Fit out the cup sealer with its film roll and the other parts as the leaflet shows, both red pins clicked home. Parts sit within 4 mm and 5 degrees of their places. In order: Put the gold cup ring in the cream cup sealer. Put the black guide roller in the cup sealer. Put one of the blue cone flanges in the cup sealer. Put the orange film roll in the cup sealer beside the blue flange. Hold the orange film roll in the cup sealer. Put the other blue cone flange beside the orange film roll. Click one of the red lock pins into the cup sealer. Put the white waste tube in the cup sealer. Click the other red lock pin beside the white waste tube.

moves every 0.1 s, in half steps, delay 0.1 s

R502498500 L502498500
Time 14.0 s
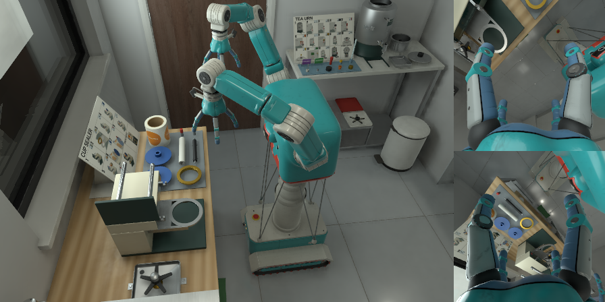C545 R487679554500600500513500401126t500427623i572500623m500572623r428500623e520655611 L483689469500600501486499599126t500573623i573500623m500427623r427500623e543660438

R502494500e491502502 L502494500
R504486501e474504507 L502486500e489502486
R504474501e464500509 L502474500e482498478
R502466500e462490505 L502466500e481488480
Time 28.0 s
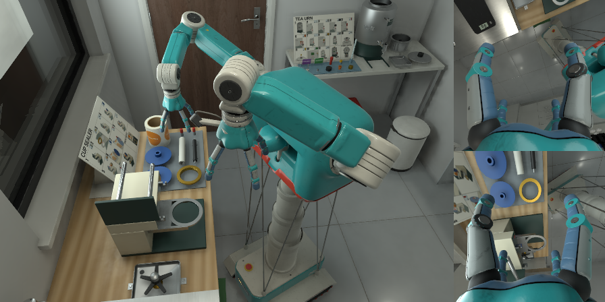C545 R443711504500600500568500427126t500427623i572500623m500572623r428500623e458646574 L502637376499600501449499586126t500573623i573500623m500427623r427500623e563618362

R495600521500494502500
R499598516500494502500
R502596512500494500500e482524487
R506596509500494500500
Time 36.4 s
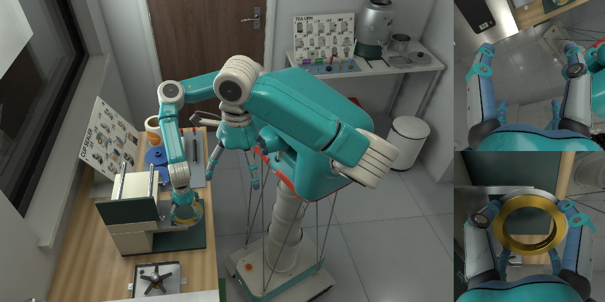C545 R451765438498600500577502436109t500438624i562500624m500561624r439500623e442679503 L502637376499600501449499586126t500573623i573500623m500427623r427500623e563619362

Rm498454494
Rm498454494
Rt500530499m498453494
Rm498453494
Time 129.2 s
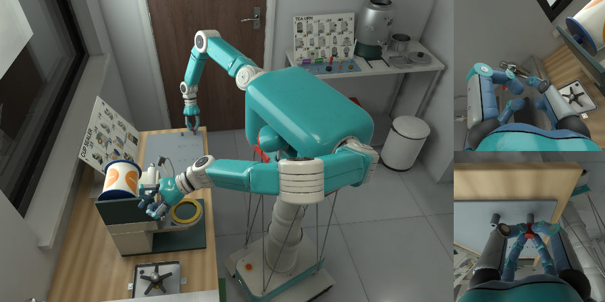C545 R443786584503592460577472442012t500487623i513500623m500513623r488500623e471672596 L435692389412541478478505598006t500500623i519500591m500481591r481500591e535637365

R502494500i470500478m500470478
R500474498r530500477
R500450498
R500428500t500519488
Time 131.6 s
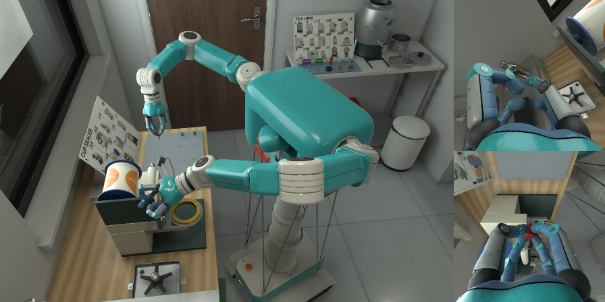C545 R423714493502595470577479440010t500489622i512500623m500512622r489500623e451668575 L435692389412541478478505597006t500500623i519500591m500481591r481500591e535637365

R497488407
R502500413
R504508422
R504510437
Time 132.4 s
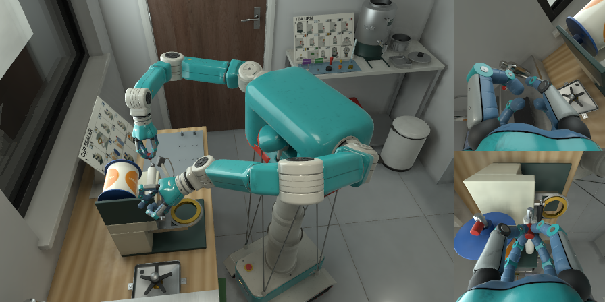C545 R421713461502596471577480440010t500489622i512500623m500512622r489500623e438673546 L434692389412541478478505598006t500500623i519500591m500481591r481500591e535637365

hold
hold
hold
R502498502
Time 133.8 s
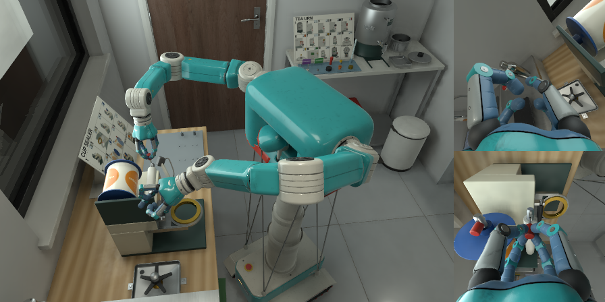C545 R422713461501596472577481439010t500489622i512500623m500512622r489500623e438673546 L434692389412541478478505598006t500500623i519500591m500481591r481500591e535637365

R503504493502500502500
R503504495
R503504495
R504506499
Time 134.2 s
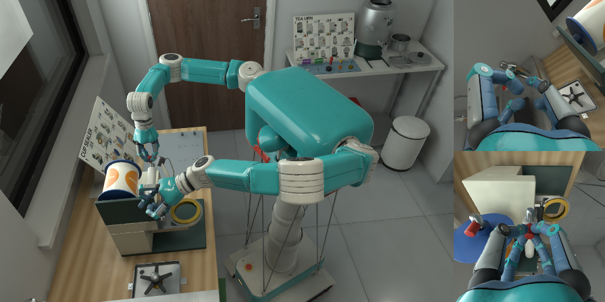C545 R422715460500597475578484439010t500489622i512500623m500512622r489500623e438673543 L434692389412541478478505598006t500500623i519500591m500481591r481500591e535637365

R502508502
R501506504
hold
hold
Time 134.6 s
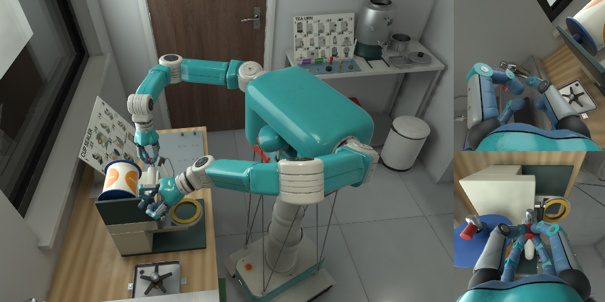C545 R422717459500597475578484439010t500489622i512500623m500512622r489500623e438674543 L434692389412541478478505598006t500500623i519500591m500481591r481500591e535637365

hold
hold
hold
R502506502
R502514502502500502500
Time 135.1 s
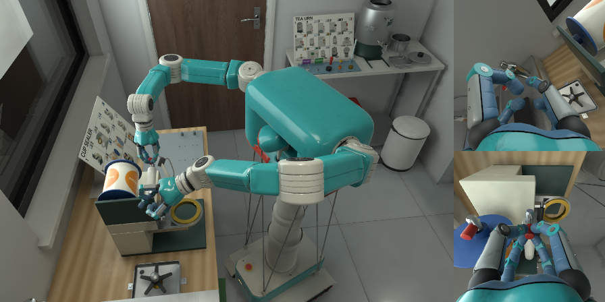C545 R422717459500597474578484439010t500489622i512500623m500512622r489500623e438674544 L434692389412541478478505598006t500500623i519500591m500481591r481500591e535637365

R502520502
R500524502503500504500t500520487m501471479r529500479
R500524502
R503526504504500501500
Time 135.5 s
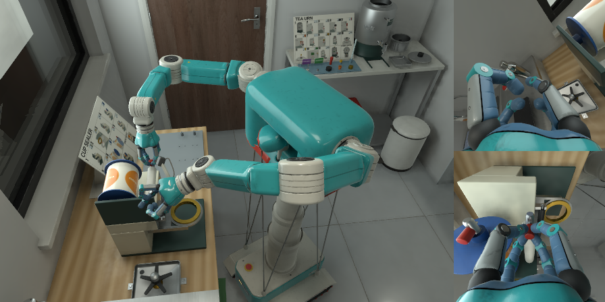C545 R422719459498597475578486439010t500489622i512500622m500512622r489500623e438675543 L435692389411541478478505598006t500500623i519500591m500481591r481500591e535637365

R500522502
R500512502
R501502504
R501494504
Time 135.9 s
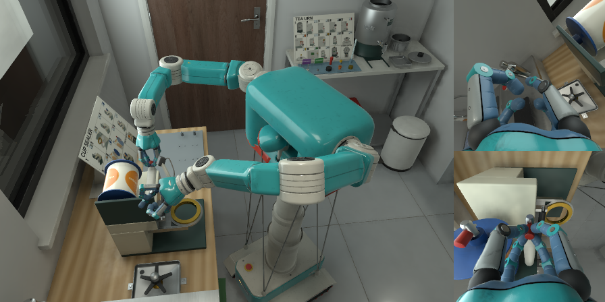C545 R422721459497597476578487439010t500489622i512500622m500512622r489500623e438676543 L435692389411541478478505598006t500500623i519500591m500481591r481500591e535637365

R501492504
hold
hold
hold
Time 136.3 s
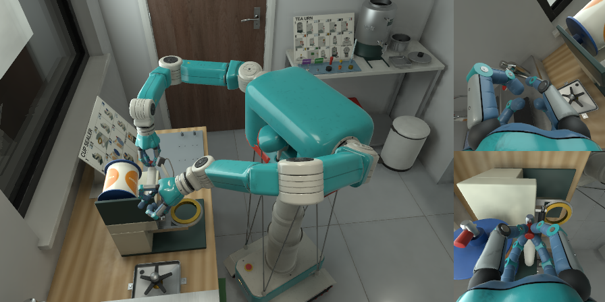C545 R422721459498597477578487439010t500489622i512500623m500512622r489500623e438675543 L434692389412541478478505598006t500500623i519500591m500481591r481500591e535637365

hold
R502496502
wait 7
Rt500515491i478500486m501479487r522500486
Rt500504498i493500497m500493497r507500497
Rt500499500i501500500m500501500r499500500
R502498502t500498500i502500500m500502500r498500500
Rt500497499i503500499m500503499r497500499
Rt500496499i504500499m500504499r496500499
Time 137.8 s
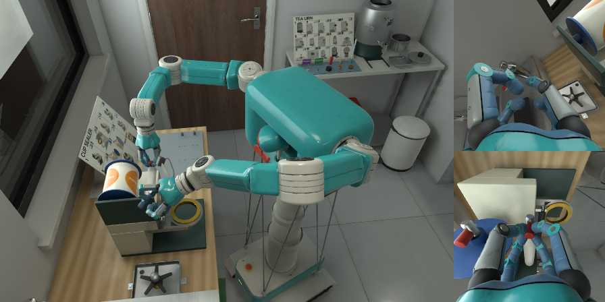C545 R422721459498597477578487439014t500486623i514500623m500514623r487500623e438675543 L434692389412541478478505598006t500500623i519500591m500481591r481500591e535637365

Rt500493500i507500500m500508500r491500500
Rm500506501r493500501
Rt500496501
Rr498500500
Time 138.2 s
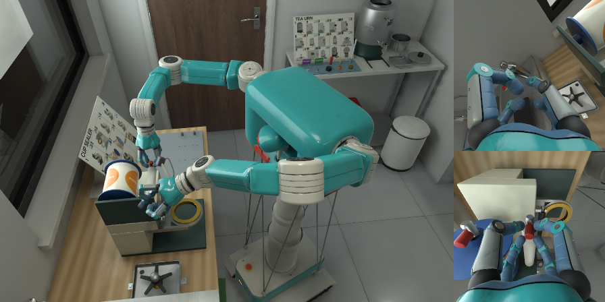C545 R422721459498597477578487439027t500480622i520500623m500520622r480500623e438675543 L434692389412541478478505598006t500500623i519500591m500481591r481500591e535637365

Rm500501500
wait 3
R503492504
R502470512
R502448524
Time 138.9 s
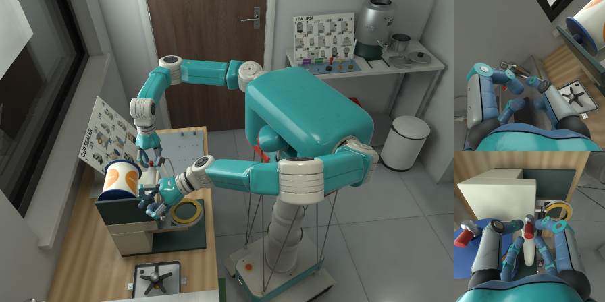C545 R422720460498597477578487439030t500478623i522500623m500521623r478500623e438675543 L434692389412541478478505598006t500500623i519500591m500481591r481500591e535637365

R506438548
R509436567
R509438578
R508442574
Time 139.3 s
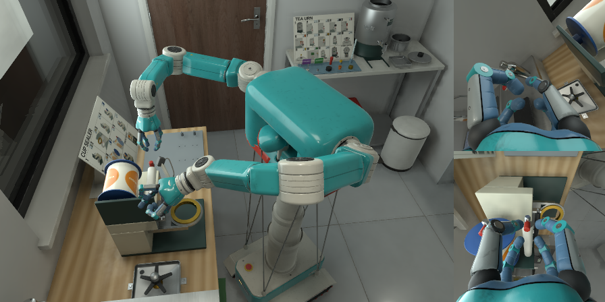C545 R423707471498597477578487439030t500478623i522500623m500521623r478500623e440669551 L434692389412541478478505598006t500500623i519500591m500481591r481500591e535637365

R508452560
R507464541
R504482522
R501492508
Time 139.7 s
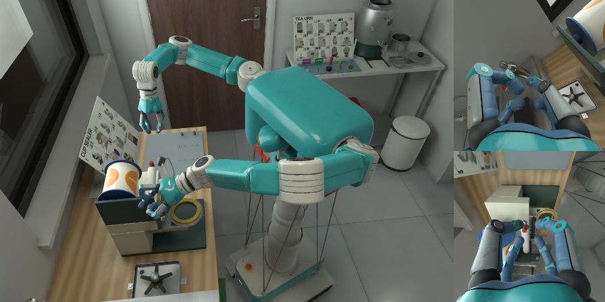C545 R425698482498597477578487439030t500478623i522500623m500521623r478500623e445664562 L435692389411541478478505598006t500500623i519500591m500481591r481500591e535637365

hold
hold
hold
hold
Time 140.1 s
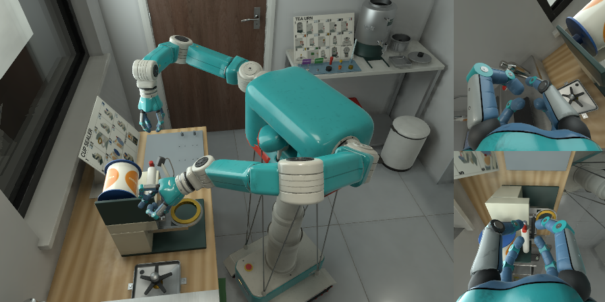C545 R425698483498597477578487439030t500478623i522500623m500521623r478500623e445664563 L434692389412541478478505598006t500500623i519500591m500481591r481500591e535637365

hold
hold
hold
hold
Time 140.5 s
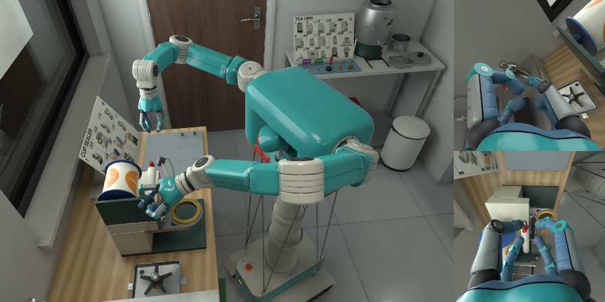C545 R425698482498597477578487439030t500478623i522500623m500521623r478500623e445664563 L434692389412541478478505598006t500500623i519500591m500481591r481500591e535637365

done
